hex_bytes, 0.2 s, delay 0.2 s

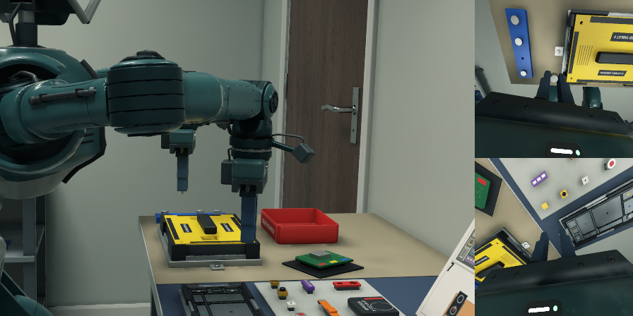R 26 274 1090, 0 100 -1, -11 -1 -99, 23. L -107 272 1478, 1 100 0, 1 0 -100, 14. Base. Camera 371, 0 14 99, 100 -3 0

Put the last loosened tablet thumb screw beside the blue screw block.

800800800800800800CB880C6C590280280871AECD800800800
